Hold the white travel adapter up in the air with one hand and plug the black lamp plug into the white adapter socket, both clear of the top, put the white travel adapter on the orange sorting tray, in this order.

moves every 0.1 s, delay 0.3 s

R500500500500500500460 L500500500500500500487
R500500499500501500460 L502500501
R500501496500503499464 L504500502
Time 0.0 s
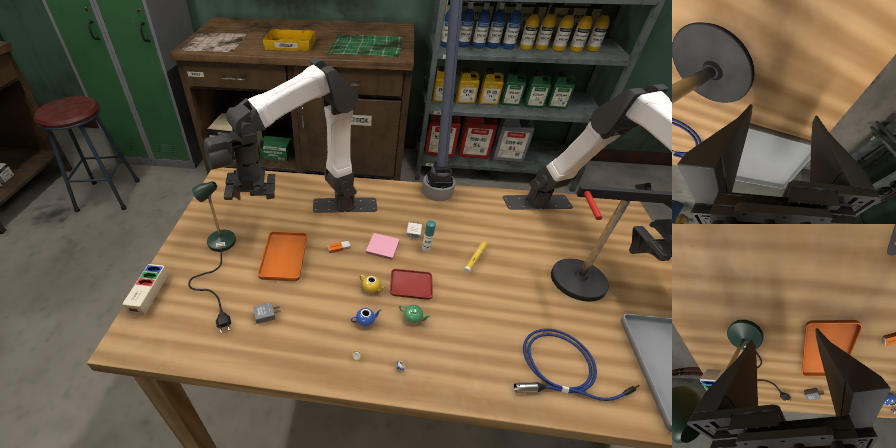C542 R439677472498600500600502500075 L677677420500600500600500501075

R500502492500507498500 L507501504
R501502487500512497500 L512501508499500501500
R501503483500516497500 L514500515498499502500
R502504479500519496500 L513499521496499502500
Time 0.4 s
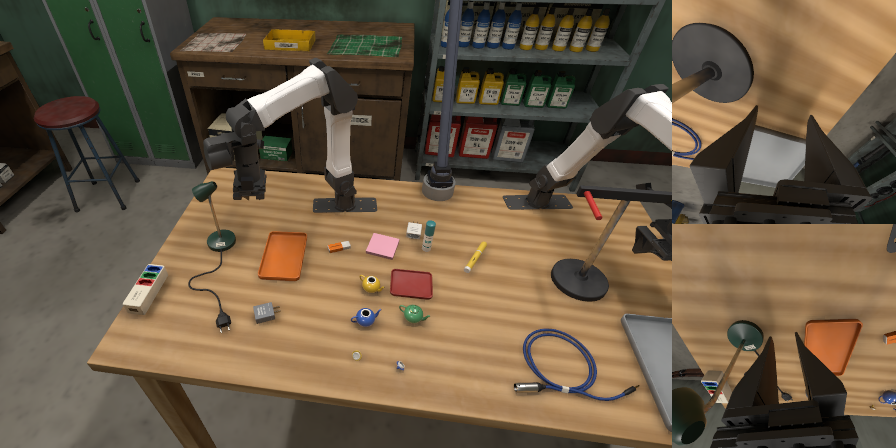C542 R439677472499600500600501498028 L678677420500600500600500501062

R502504477501521495500 L507498528493499503500
R501505477501522495500 L501497533491499504500
R500505478501521495500 L492496538490499504500
R500505478500521495500 L482495541490499504500
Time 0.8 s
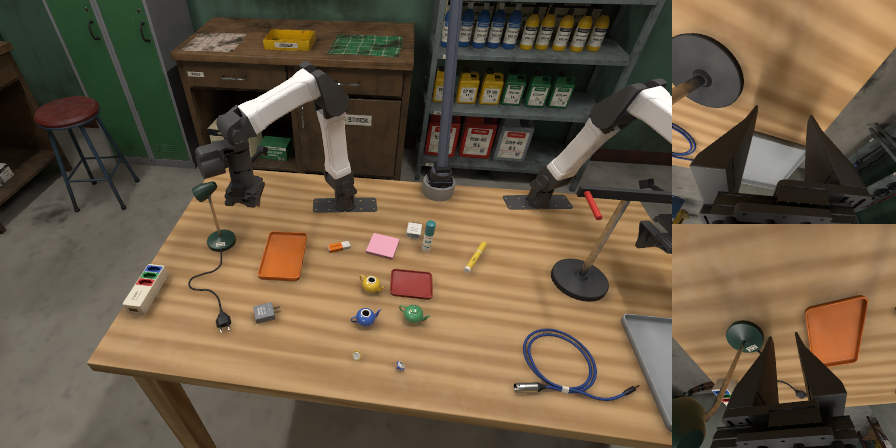C542 R440679465503600500597497477028 L683678426498600497600502501062

R499505477500522495500 L470495539490499504500
R499505478500522495500 L462495533490499503500
R498505478500522494500 L457496528491499501500
R497505478500521494500 L452496523492500500500
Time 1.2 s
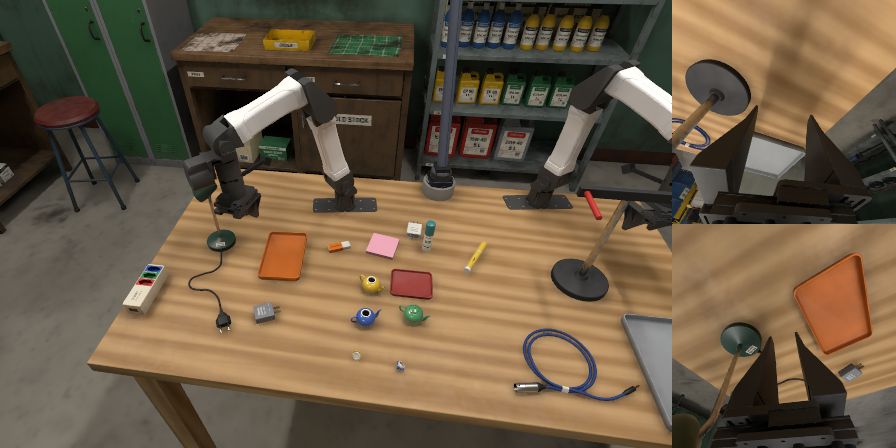C542 R440680457510600499587491451028 L678676440493599484600507502062

R497505478501521494500 L450497518493500500500
R497505478501521494500 L448497514494499500500
R497506478501521494500 L448497511495499499500
R497506478500521494500 L447497509495499499500
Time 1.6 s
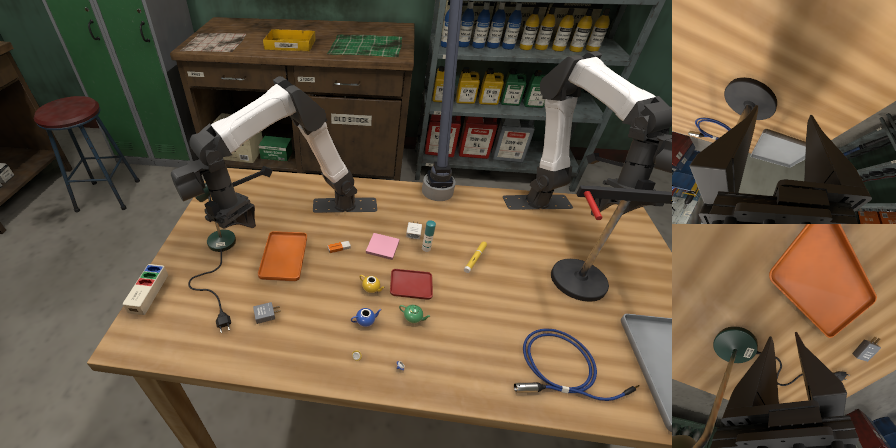C542 R439682449516599496569486429028 L662674449492596473600509502062

R497506478501521494500 L448497507495499499500
R496505479501521494500 L449496506495499498500
R494505479501522494500 L449495505495499498500
R495505479501521494500 L449495504495499498500
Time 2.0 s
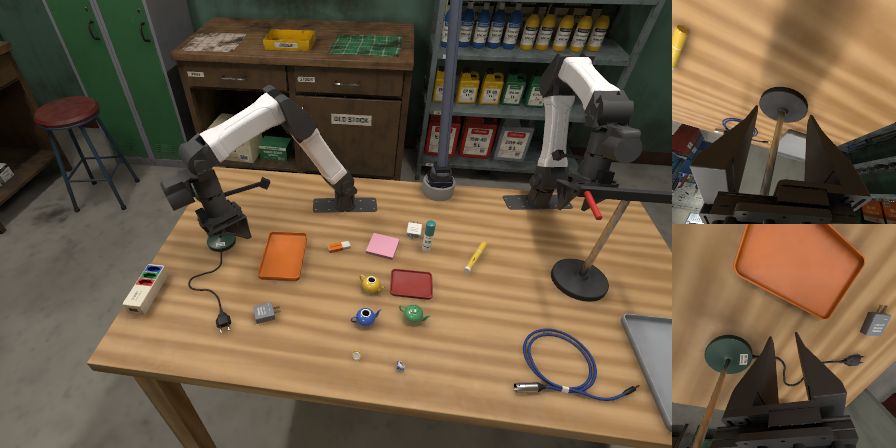C542 R437684441522597491545482413028 L642673453493594466600508502062

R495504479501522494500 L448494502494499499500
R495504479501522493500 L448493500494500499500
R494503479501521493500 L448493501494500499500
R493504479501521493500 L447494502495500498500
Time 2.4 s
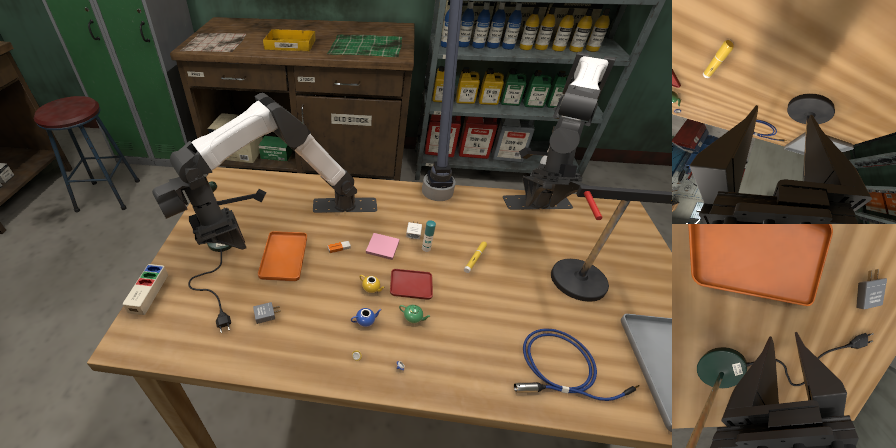C542 R436686434525596486518481404028 L623671455495592460600506502062

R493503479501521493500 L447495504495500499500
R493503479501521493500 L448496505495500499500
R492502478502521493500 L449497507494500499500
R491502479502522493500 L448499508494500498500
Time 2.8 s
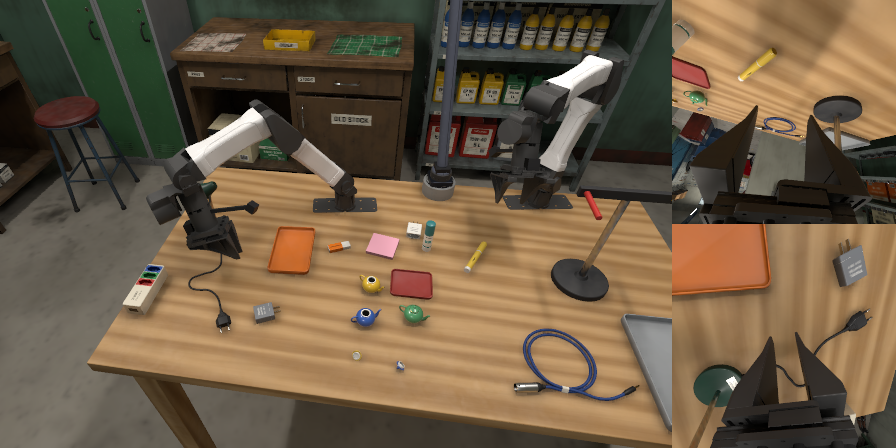C542 R434687426529594480490482402028 L604669455497589454600504501062

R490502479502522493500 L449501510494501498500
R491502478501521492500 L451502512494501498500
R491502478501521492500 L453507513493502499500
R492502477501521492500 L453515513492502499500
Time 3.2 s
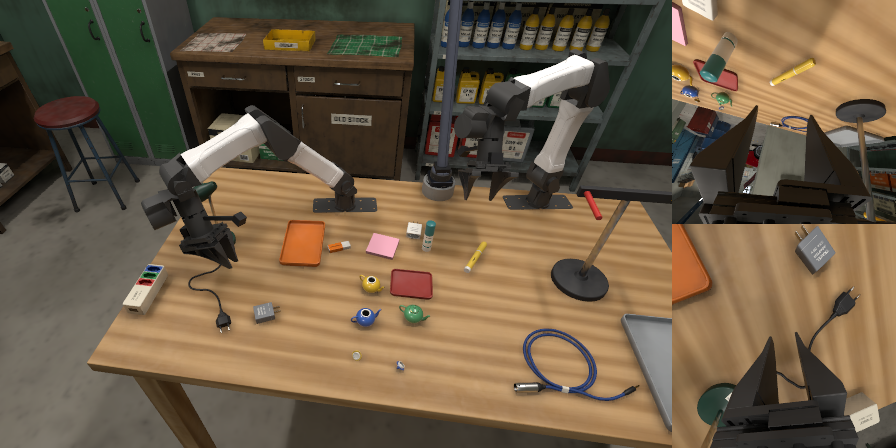C542 R431687418531592474462487408028 L584668457498585447600503501062

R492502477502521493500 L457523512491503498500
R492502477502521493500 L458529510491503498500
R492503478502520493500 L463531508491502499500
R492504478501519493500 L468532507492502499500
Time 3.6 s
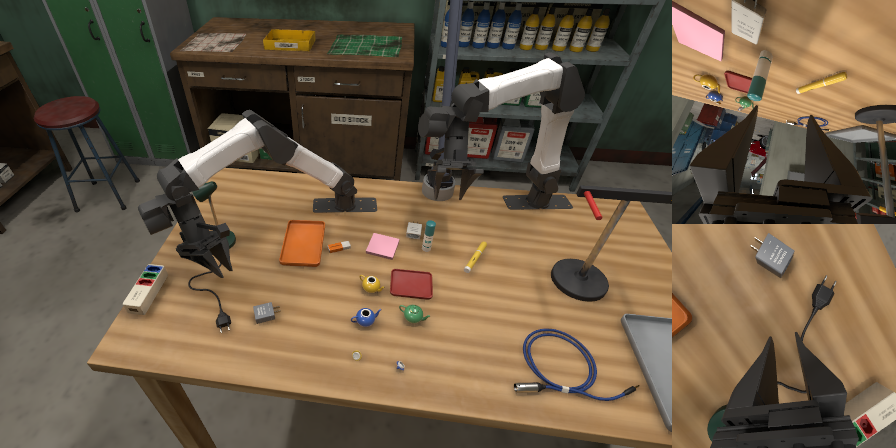C542 R428688410532589467437493422028 L567672462498579439600502498062

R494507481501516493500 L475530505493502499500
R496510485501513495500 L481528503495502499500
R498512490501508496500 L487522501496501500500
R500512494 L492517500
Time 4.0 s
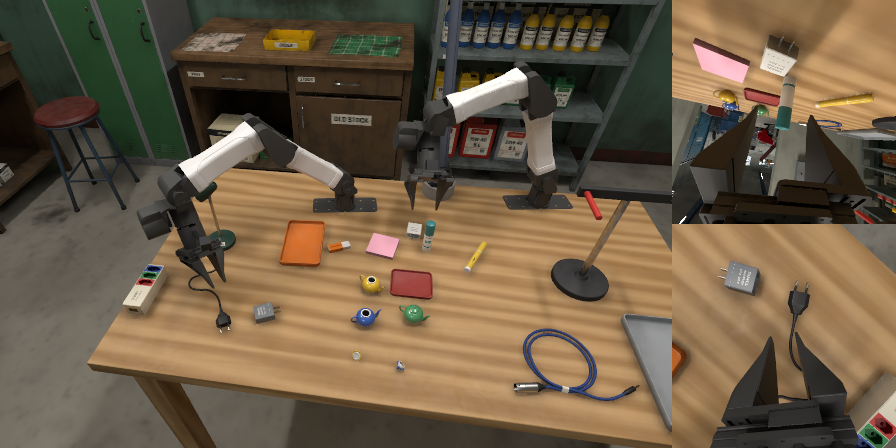C542 R425688402530587461420501441028 L554683465497572431600499495062

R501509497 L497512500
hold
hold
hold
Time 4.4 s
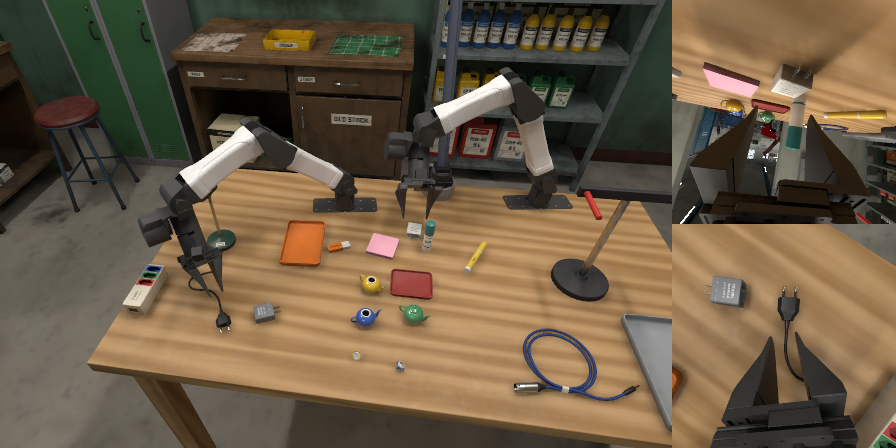C542 R424692399529587459414505448028 L549690465496569428600499494062

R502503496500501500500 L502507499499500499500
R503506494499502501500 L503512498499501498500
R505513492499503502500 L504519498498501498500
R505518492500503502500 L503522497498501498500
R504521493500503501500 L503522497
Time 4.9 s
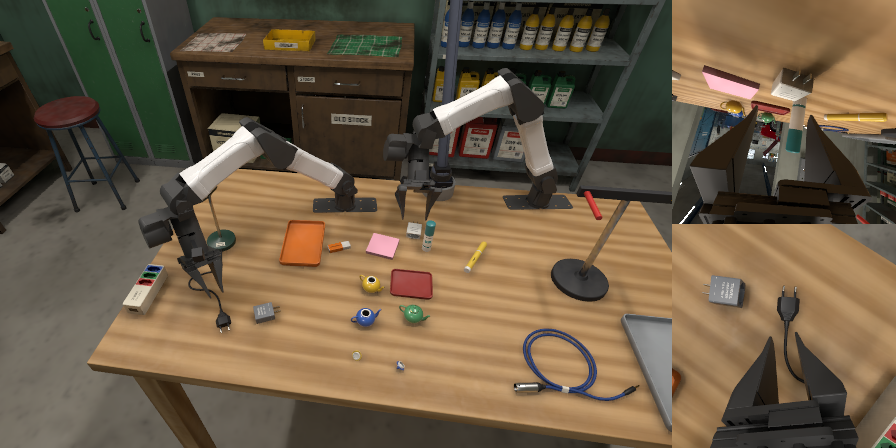C542 R423692399529587459414504449028 L549691464496569428600499494062

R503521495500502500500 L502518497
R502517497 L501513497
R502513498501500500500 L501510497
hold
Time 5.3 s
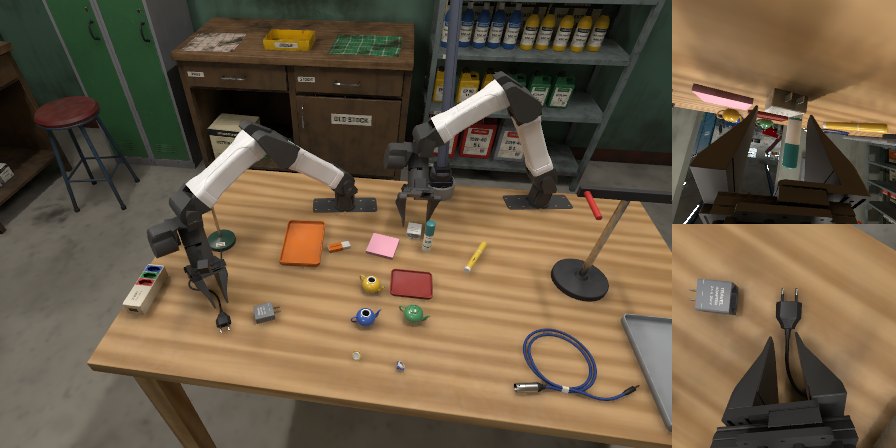C542 R425700396526587458412504452028 L550699464497568427600497493062

R502507501
hold
hold
R499506501501500499485 L500502497499500499500
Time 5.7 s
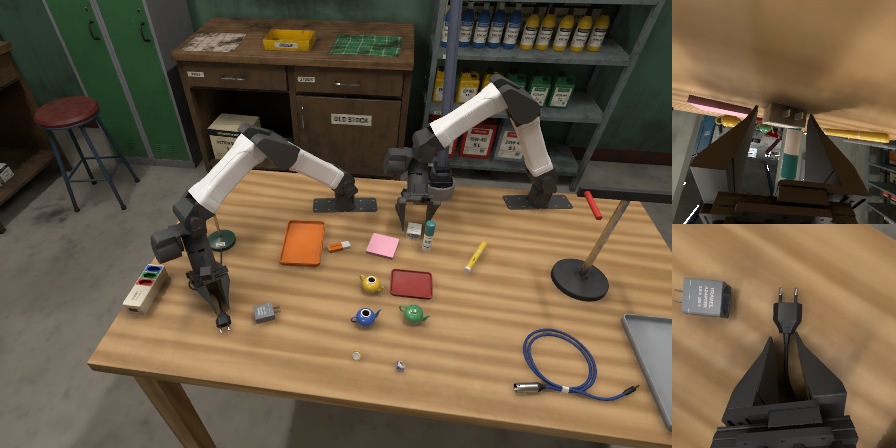C542 R426703395525587458412503452028 L550702463496568427600498493062

R496507501 L499501497499500500500
R498506497500500500500 L498501497
R499505493
R498506495
